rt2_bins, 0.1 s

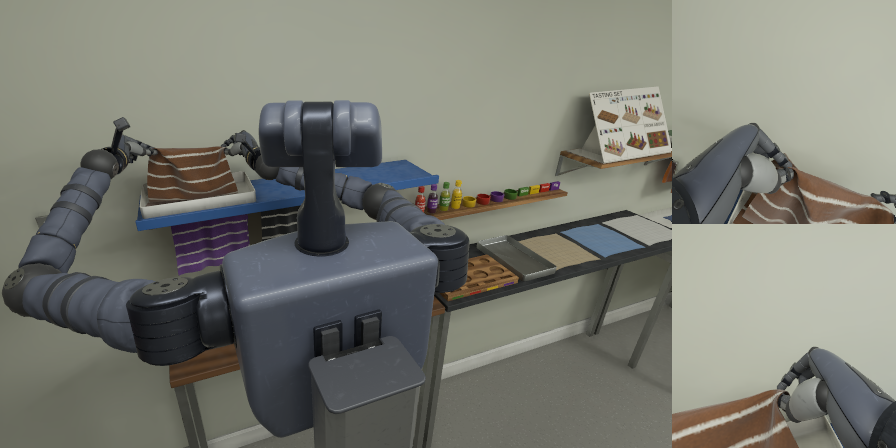R 785 48 1464, 67 67 -32, 71 -47 52, 0, tips 16 40 123, 17 54 124, 6 45 63, -10 43 56, -22 42 51. L 755 245 1488, 56 -72 -40, -82 -46 -33, 0, tips 14 -40 125, 17 -51 126, 6 -45 63, -11 -43 56, -22 -42 51. Base. Camera -455 174 1816, 83 -32 -45, -37 -93 -1

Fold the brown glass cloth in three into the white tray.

0 125 128 125 127 128 129 255 128 128 128 128 128 128 128 128 128 128 128 128 128 128 128 125 128 125 130 129 127 255 128 128 128 128 128 128 128 128 128 128 128 128 128 128 128 128 128 128
